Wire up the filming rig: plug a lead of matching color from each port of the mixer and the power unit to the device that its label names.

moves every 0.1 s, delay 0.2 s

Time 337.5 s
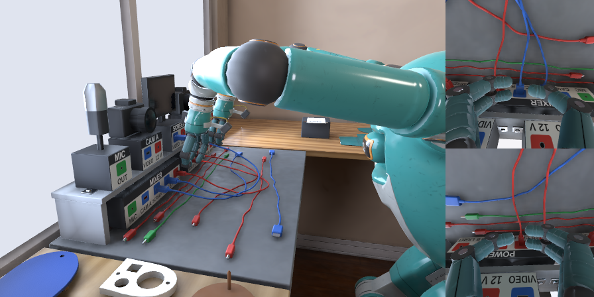C515 R496563503481598506471500404015t500483629i512516630m488516631e565499544 L480562446481598507474501404022t500521629i512481630m488481631e511505372

R507501511500519500500 L509466496500481499500
R506501512500519500500 L507477494499481499500
R506501512500519500500 L505488491499481499500
R506501512500518499500 L502501488500481500500
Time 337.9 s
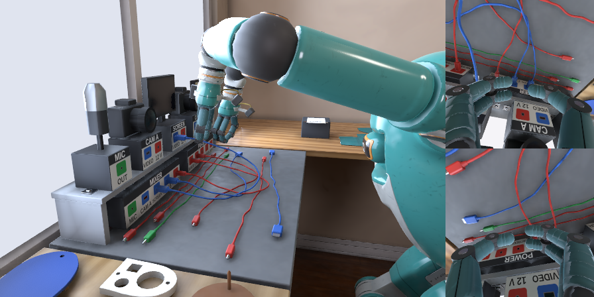C515 R501563507483598510446499416015t500483629i512516630m488516631e569497547 L486547444481598502500502400022t500521629i512481630m488481631e514496371

R506501511500518499500 L501510486500481500500
R506501511501519500500e503496501 L501516485500481499500e501500492
R506501512501519500500e503495501 L501516485500481500500e501501492
R506501512500519500500 L501515485500481500500
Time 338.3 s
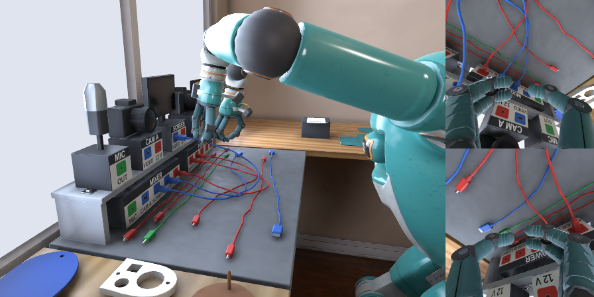C515 R504563512487598514425500434015t500483629i512516630m488516631e570497548 L487548439482598496528501404022t500521629i512481630m488481631e514495369

R506502512500519500500 L500517485499481499500
R506502512500519500500 L500517485499481499500
R506501512500519500500 L500516484500481500500
R506502512501518500500 L501516484500482500500
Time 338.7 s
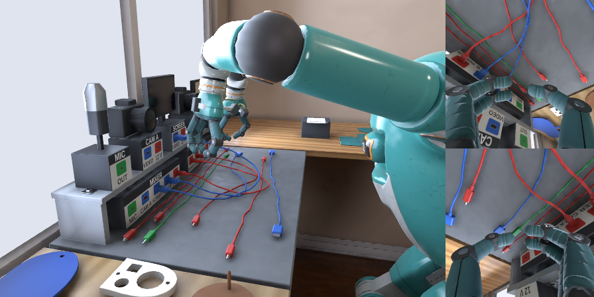C515 R507564517492598517409500458015t500483629i512516630m488516631e572496549 L487555432484598490554500416022t500521629i512481630m488481631e514496366

R506503513501518499500 L501516484500482500500
R506505513500519499500 L500516485500481500500
R505507513500519500500e503500503 L500516485500481500500e501504494
R505509514500519500500e503500503 L501516485500481500500e502503492
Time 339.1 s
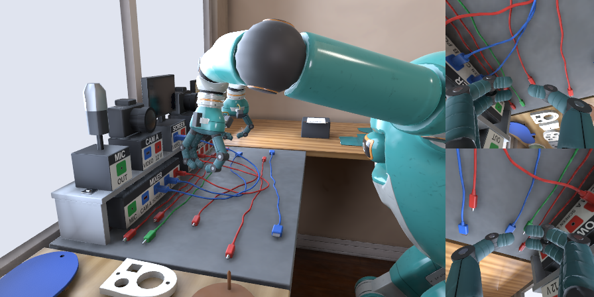C515 R509565523497598519401500485015t500483629i512516630m488516631e573497551 L487562425487598486575501434022t500521629i512481630m488481631e514499362

R505510514500518500500 L501515485500481500500e501505492
R505510513500517500500 L500515486500483499500e501505492
R504509512501515500500 L500513488500486499500
R502506509501511500500 L500509491500489500500
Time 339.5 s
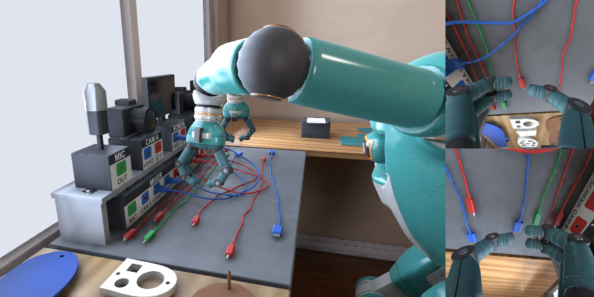C515 R512569529503598519401500513015t500483629i512516630m488516631e574498552 L488569418492598483591500458022t500521629i512481630m488481631e515501359

R502505505500507500500 L500507494500493500500
R501502502 L500502497500497500500
hold
R500500500 L500500500
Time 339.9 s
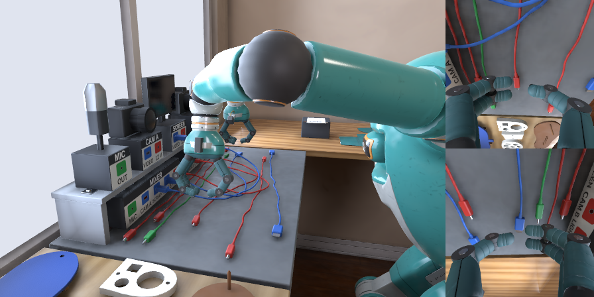C515 R513571532505598519404500527015t500483629i512516630m488516631e575499553 L488572415495598482596500472022t500521629i512481630m488481631e515503357

hold
Rt500496500i500504500m500504499 L499500500500499500500
R502499501498495502500t500487501i500513501m500513500 L497500495500496500500
R505499503496490504500t500485501i500515501m500515500 L494500489500493500500
R507499504495488505500t500488500i500512500 L493500488500493500500
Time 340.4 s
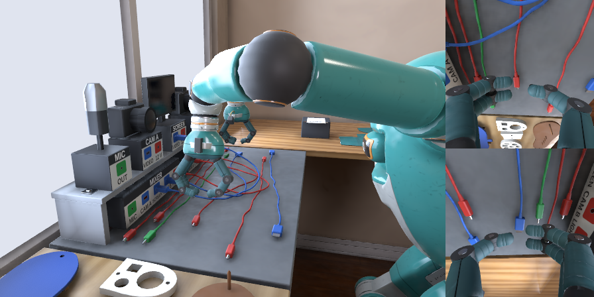C515 R513571532505598518404500526019t500481629i512518630m488518631e575499553 L487572415495598482596500473022t500521629i512481630m488481631e515503357

R507500504495484504500 L494500491500494500500
R504500503497471500500 L497500495
R501500501500458496500 L499500498
R500500500502452495500e502500501
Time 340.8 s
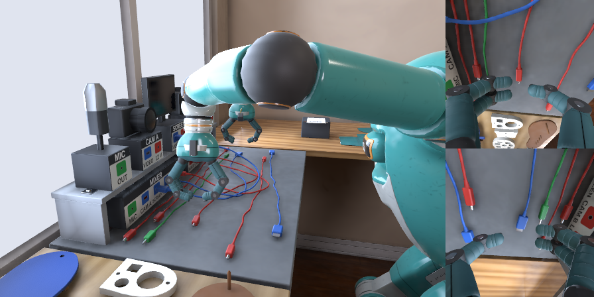C515 R516571533495599512400495504046t500467630i512531631m488531631e583499559 L485572410497598482598500482022t500521629i512481630m488481631e516503354

R500500500502450495500
R500500500502450494500
R501500501502452495500e501501501
R504500502499463500500
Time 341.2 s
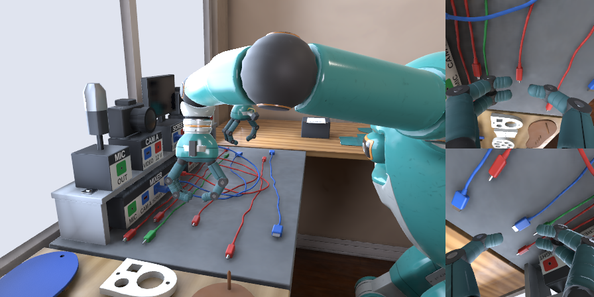C515 R516571533495599511422503438048t500467630i512532631m488531631e584500560 L485572410497598482598500482022t500521629i512481630m488481631e516503354

R506499504496477504500
R505500503497489504500
R502500501
hold
